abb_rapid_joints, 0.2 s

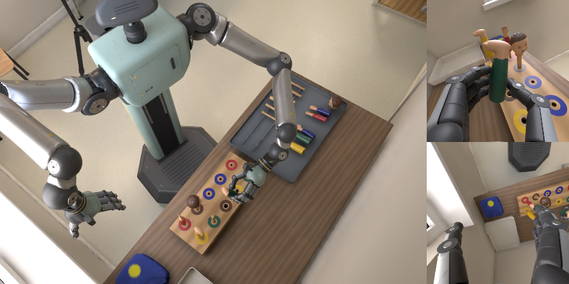R joints -5 141 11 103 -77 49 27, 431 -441 462, 0 0 -100, 0 100 0, 126, tips 0 -75 145, 23 74 147, 0 74 147, -23 74 147. L joints 58 35 -72 82 -43 28 111, 570 -35 166, -4 -92 -38, -93 17 -32, 26, tips 0 23 145, 23 -20 146, 0 -21 147, -23 -22 146. Torso joints 771. Base. Camera 882 -292 1454, -37 24 -90, 64 76 -6
T_ROB_R: MoveAbsJ [-5.1,141.0,10.7,103.4,-76.5,49.5,27.2], vmax, fine, tool0;
T_ROB_R: g_MoveTo 126.1;
T_ROB_R: Set_thumb [0.0,-75.3,145.1];
T_ROB_R: Set_index [23.0,73.7,146.7];
T_ROB_R: Set_middle [0.0,73.7,146.7];
T_ROB_R: Set_ring [-23.0,73.7,146.7];
T_ROB_L: MoveAbsJ [58.1,34.6,-71.6,82.0,-42.8,28.4,110.8], vmax, fine, tool0;
T_ROB_L: g_MoveTo 26.1;
T_ROB_L: Set_thumb [0.0,22.7,144.8];
T_ROB_L: Set_index [23.0,-20.0,146.4];
T_ROB_L: Set_middle [0.0,-21.1,146.6];
T_ROB_L: Set_ring [-23.0,-21.7,146.5];
Set_torso [770.8];
Set_base [0.0,0.0,0.0];

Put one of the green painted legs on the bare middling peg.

T_ROB_R: Set_index [23.0,73.6,146.8];
T_ROB_R: Set_middle [0.0,73.6,146.8];
T_ROB_R: Set_ring [-23.0,73.6,146.8];
T_ROB_L: MoveAbsJ [51.5,32.6,-66.7,83.5,-37.1,26.6,116.0], vmax, fine, tool0;
T_ROB_L: g_MoveTo 11.4;
T_ROB_L: Set_thumb [0.0,7.9,139.7];
T_ROB_L: Set_index [23.0,-13.0,144.0];
T_ROB_L: Set_middle [0.0,-12.3,143.8];
T_ROB_L: Set_ring [-23.0,-14.4,144.7];
Set_base [0.1,-0.2,0.0];
